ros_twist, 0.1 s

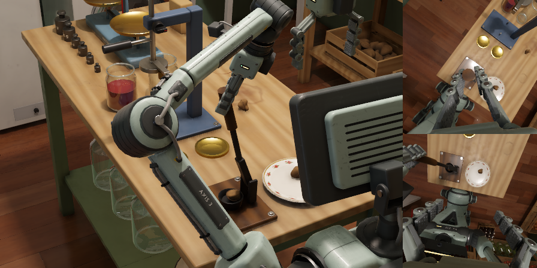R 397 -93 1182, 0 0 -100, 0 -100 0, 116. L 480 81 1093, 37 15 -92, 72 -67 17, 23. Camera -535 687 1797, 73 -40 -55, -47 -88 0

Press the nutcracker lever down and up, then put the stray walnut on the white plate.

right_twist: {linear: {x: 0.085, y: -0.025, z: -0.055}, angular: {x: 0.01, y: -0.06, z: 0.00}}
right_gripper: {position: 0.076}
left_twist: {linear: {x: 0.000, y: 0.000, z: 0.000}, angular: {x: 0.00, y: 0.00, z: 0.00}}
left_gripper: {position: 0.060}
